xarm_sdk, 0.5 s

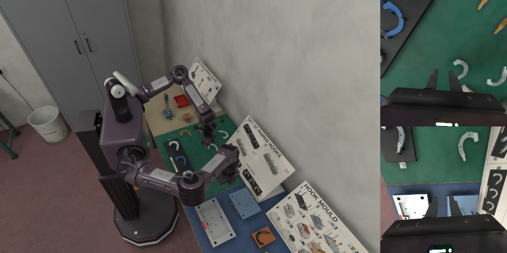R 525 -221 123, 0 0 -100, 95 30 0, 26. L 492 79 76, 0 0 -100, 62 78 0, 26. Base. Camera 248 -741 1207, 10 66 -74, 99 -16 0
right.set_servo_cartesian([525.3, -221.0, 122.8, 180.0, 0.0, 107.5])
right.set_gripper_position(204)
left.set_servo_cartesian([491.6, 79.4, 75.7, -179.8, -0.2, 141.6])
left.set_gripper_position(202)
base.move(0.0, 0.0, 0.0)

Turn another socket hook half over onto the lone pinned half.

right.set_servo_cartesian([525.1, -220.8, 122.8, 180.0, -0.1, 107.4])
left.set_servo_cartesian([583.5, 188.0, 64.1, -179.6, 0.0, 156.9])
base.move(-0.3, 0.2, 0.0)
